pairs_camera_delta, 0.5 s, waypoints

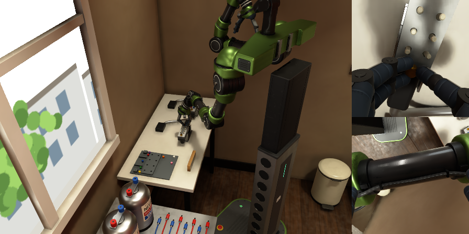R 404 -481 1747, 5 82 57, -71 -37 60, 126, tips 0 -75 146, 12 74 147, -12 74 147. L 68 50 2192, 9 82 56, -99 3 11, 4, tips 0 15 145, 12 -5 145, -12 -7 146. Base. Camera 2261, -5 -82 -58

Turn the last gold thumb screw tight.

R: position x=+0 y=+0 z=+1 | L: position x=-1 y=-3 z=-2 rotation rx=-0.7 ry=-15.8 rz=-10.2 grip=+8 thumb thumb_x=+0 thumb_y=+4 thumb_z=+0 index index_x=+0 index_y=-4 index_z=+0 middle middle_x=+0 middle_y=-4 middle_z=+0 | base forward=+0 left=+0 turn_left=+0.0
